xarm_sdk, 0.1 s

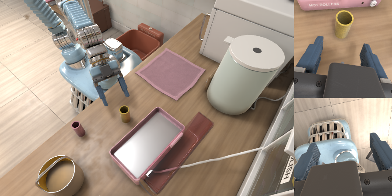R 424 -202 59, 0 0 -100, 0 -100 0, 94. L 274 531 58, 28 71 -64, 93 -37 0, 70. Camera 491 851 577, -45 -37 -81, -64 77 0
right.set_servo_cartesian([424.3, -202.5, 59.4, 180.0, 0.1, 0.0])
right.set_gripper_position(850)
left.set_servo_cartesian([273.8, 531.1, 57.5, -179.8, -50.1, 68.3])
left.set_gripper_position(633)

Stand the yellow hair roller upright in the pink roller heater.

right.set_servo_cartesian([424.4, -202.5, 59.4, 180.0, 0.0, 0.0])
left.set_servo_cartesian([274.3, 533.0, 56.3, -179.7, -50.1, 68.3])
left.set_gripper_position(606)
